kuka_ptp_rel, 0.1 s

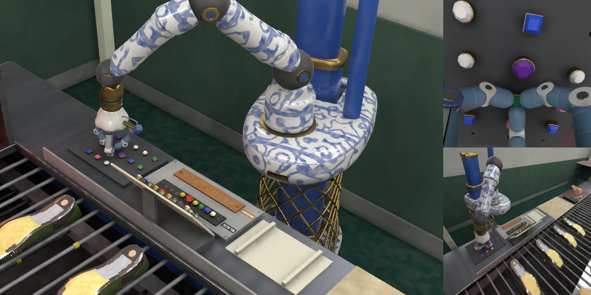R joints 37 42 -26 99 21 40 -33, 327 -418 6, -2 -8 -100, 78 -63 3, 9, tips 0 -13 132, 10 6 132, -10 6 133. Torso joints 464. Base. Camera 1563 471 1068, -75 -34 -57, -42 91 2

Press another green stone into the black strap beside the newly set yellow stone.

PTP_REL {A1 -0.81, A2 -0.95, A3 -0.41, A4 0.30, A5 -0.47, A6 0.67, A7 0.71}
GRIP(0.0)
